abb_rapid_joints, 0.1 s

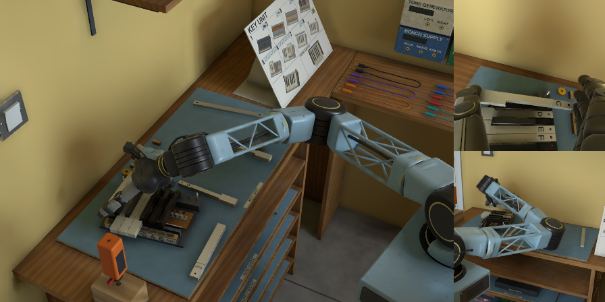R joints 23 101 103 110 -144 84 145, 821 350 111, 76 22 -62, 37 -92 12, 152, tips 0 -101 171, 30 97 174, 0 96 174, -30 99 173. Torso joints 444. Camera -124 1021 1223, 49 -57 -67, -76 -65 0
MoveAbsJ [22.7,100.8,103.1,109.8,-143.6,83.8,145.5], vmax, fine, tool0;
g_MoveTo 152.3;
Set_thumb [0.0,-100.7,171.1];
Set_index [30.3,96.5,174.1];
Set_middle [0.0,95.5,174.4];
Set_ring [-30.3,99.4,173.1];
Set_torso [444.5];

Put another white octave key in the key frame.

MoveAbsJ [22.3,102.0,101.7,110.2,-146.0,79.9,144.2], vmax, fine, tool0;
Set_thumb [0.0,-98.1,172.0];
Set_index [30.3,96.2,174.2];
Set_ring [-30.3,94.7,175.6];
Set_torso [446.9];
